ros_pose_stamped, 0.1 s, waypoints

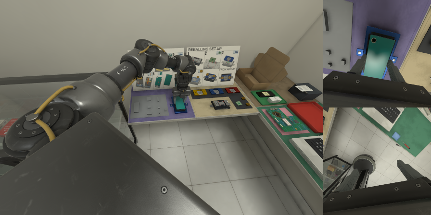R 461 -433 1228, 0 0 -100, 0 -100 0, 110. L 628 278 788, 0 0 -100, 68 -73 0, 59. Base. Head 37 51. Camera 111 46 1391, 50 38 -77, 60 -80 0
right_pose: {position: {x: 0.4614, y: -0.4332, z: 1.2279}, orientation: {x: 1.000, y: 0.000, z: 0.000, w: 0.000}}
right_gripper: {position: 0.1100}
left_pose: {position: {x: 0.6280, y: 0.2779, z: 0.7876}, orientation: {x: -0.931, y: -0.365, z: 0.000, w: 0.002}}
left_gripper: {position: 0.0592}
base: {forward: 0.0000, left: 0.0000, turn_left: 0.000}
head: {pan: 0.649, tilt: 0.885}

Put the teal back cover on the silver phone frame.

right_pose: {position: {x: 0.4611, y: -0.4339, z: 1.2280}, orientation: {x: 1.000, y: -0.001, z: 0.000, w: 0.000}}
left_pose: {position: {x: 0.6278, y: 0.2778, z: 0.7872}, orientation: {x: -0.931, y: -0.366, z: -0.004, w: 0.002}}
left_gripper: {position: 0.0533}
base: {forward: 0.0007, left: 0.0000, turn_left: 0.000}
head: {pan: 0.631, tilt: 0.880}
